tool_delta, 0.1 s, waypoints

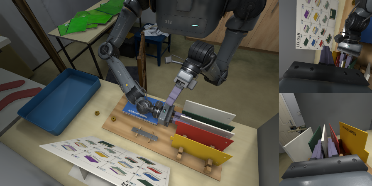R 172 580 300, 90 0 -43, -43 0 -90, 19. L 84 445 317, -54 65 -54, 30 74 60, 0. Base. Camera 704, -6 77 64, 100 7 0

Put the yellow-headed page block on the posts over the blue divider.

R500499504500500500500 L501501500500500500501 B500500500
